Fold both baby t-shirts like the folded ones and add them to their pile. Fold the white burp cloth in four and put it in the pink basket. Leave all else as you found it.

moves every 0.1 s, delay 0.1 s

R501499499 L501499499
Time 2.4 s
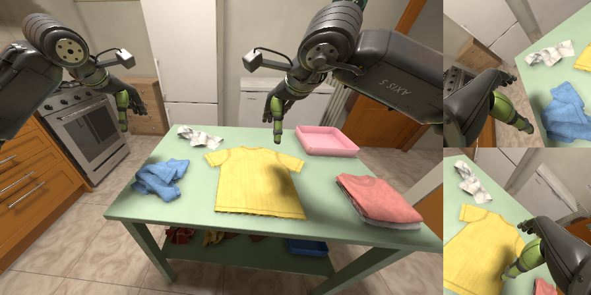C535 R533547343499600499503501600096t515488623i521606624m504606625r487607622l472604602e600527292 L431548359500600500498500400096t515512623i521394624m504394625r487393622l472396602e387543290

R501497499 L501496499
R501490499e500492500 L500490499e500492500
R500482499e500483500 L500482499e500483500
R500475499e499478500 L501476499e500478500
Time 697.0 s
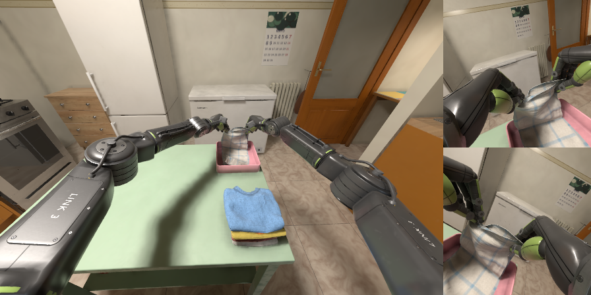C536 R532594419471586541488454588000t517542625i522554627m504546624r487547622l472549609e579568307 L505590418552578536494546411000t513454623i522449626m502449628r488453622l472451609e438554315

hold
L500499497
R499499498
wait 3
R499500497500499499500 L499501495500501500500
R499502495500497499500 L499503493500503500500
R500505494499496500500 L499506492500506501500
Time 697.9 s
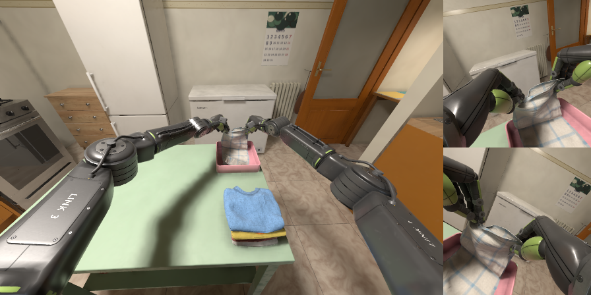C536 R531594418471587540487455588000t517542625i522554627m504546624r487547622l472549609e579568307 L505591418552578536493545411000t513454623i522449626m502449628r488453622l472451609e438554315

R500507493499495500500 L499508490501508501500
R499508492499494499500 L500508489501508501500
R499507492500493499500 L500508489501508502500
R499506492500494499500 L500507489501508502500
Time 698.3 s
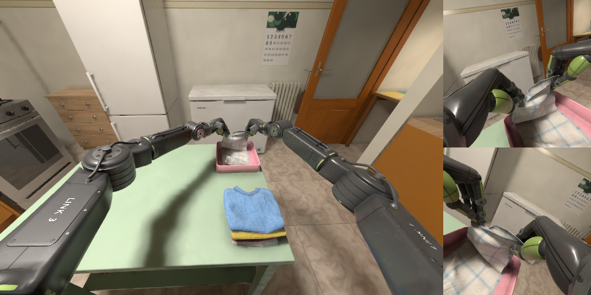C536 R531598416468587537480456587000t517542625i522553627m504546624r487547622l472549609e581570306 L505594415554578530483546413000t513454622i522449626m502449628r488453622l472451609e435558315

R500507492499494499500 L499507489501508502500
R499506491499494498500 L500507489501508504500
R499506491498495497500 L500507489500508505500
R499505491498495497500 L500507489499508506500
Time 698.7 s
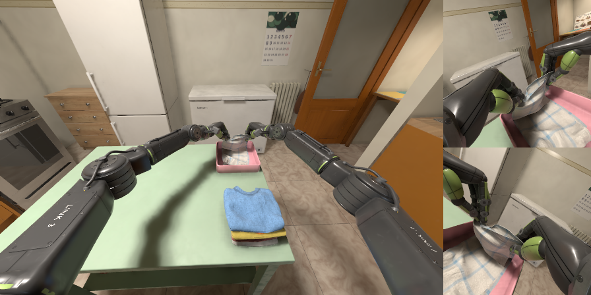C536 R531601413467589533471458586000t517542625i522553627m504546624r487547622l472549609e582572306 L505598411554581525471545416000t513453622i522449626m502448628r488453622l472451609e433565314

R500506491498495497500 L500507490499508506500
R500506490498494497500 L500507490500508506500
R500506490499494497500 L500507489500508505500
R499506491499495498500 L500506489499508505500
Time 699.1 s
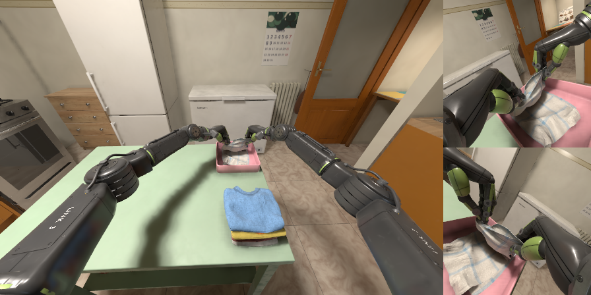C536 R531604409469591527462462584000t517542625i522553627m504546624r487547622l472549609e583573305 L505602407549585518457542420000t513453622i522449626m502448628r488453622l472451609e433568314

R499505491498495497500 L500506490499508506500
R499505491498494496500 L500507490499508507500
R499505491498494496500 L500507490499507507500
R499506491498495496500 L500507490499507507500
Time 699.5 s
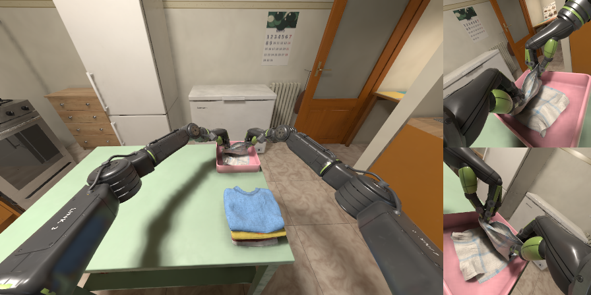C536 R531608406471593523454466582000t517542625i522554627m504547624r487547622l472549609e583574305 L505606403543590511445536425000t513453622i522449626m502448628r488453622l472451609e434569314

R499505491498495496500 L500506490500508508500t507466479
R499505492498495495500 L501506489500508508500
R498505492498495495500 L501506490500507508500
R498504493498495496500 L500505492499506507500
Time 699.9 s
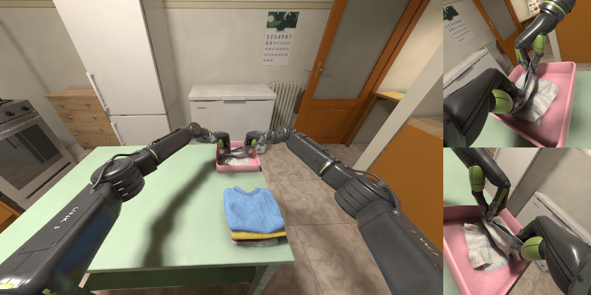C536 R531611403475595518446471579000t517542625i522554627m504547624r487547622l472549609e583574305 L506609399534594506433529431000t513453622i522449626m502448628r488453622l472451609e436568314

R499502495 L499502494499504505500
R500500497499498499500 L499500495500502502500
hold
L499499498
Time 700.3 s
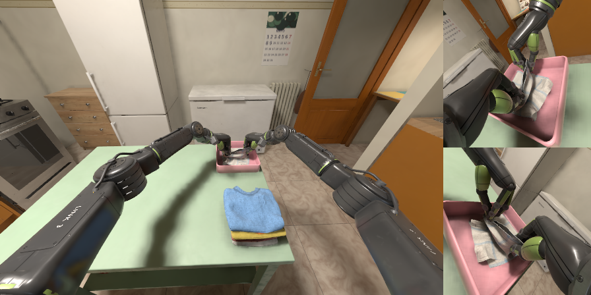C536 R530612401477596514441475577000t517542625i522554627m504547624r487547622l472549609e582574305 L506611397529596504428524435000t513453622i522449626m502448628r488453622l472451609e438567314

hold
hold
R500500498 L499500498500501501500
R499501497 L500502497
R500504495501500499500 L500504496500502502500
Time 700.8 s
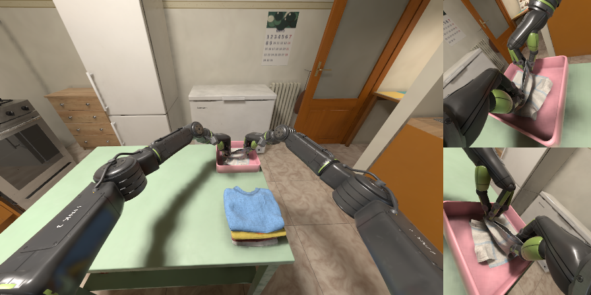C536 R530612401477596515441475577000t517542625i522554627m504547624r487547622l472549609e582574305 L506611397528596504428524435000t513453622i522449626m502448628r488453622l472451609e438567314

R500505494 L500505494500502503500
R499505493 L501505493501503503500
R499504493500499500500 L500505492501503503500
R500503492 L500504492e497498500
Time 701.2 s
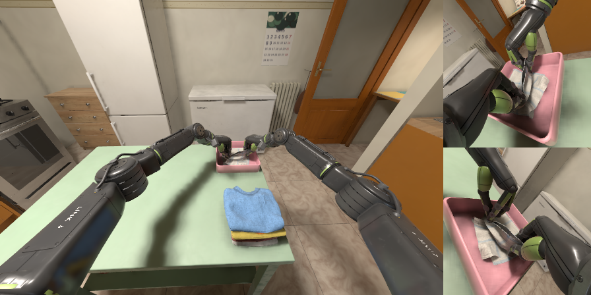C536 R530615399478596515441474577000t517542625i522554627m504547624r487547622l472549609e584576304 L506614396525597504425522437000t513453622i522449626m502448628r488453622l472451609e439568314

R500502492 L500502491
R499501491 L499501490
R499500491 L499501489
R500500493 L499500491
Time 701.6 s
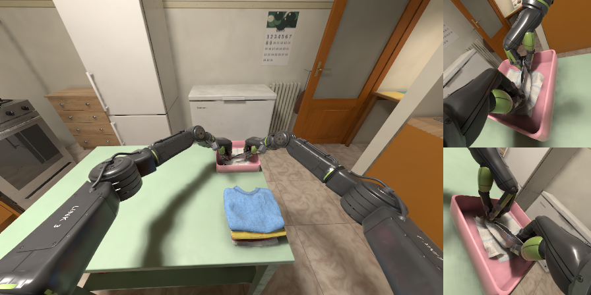C536 R530616396478596515441474576000t516542625i522554627m504547624r487547622l472549609e587577302 L506615392524597504424521438000t513453622i522449626m502448628r488453622l472451609e435567314

R500499495 L499500493
hold
L499499497
R500499498
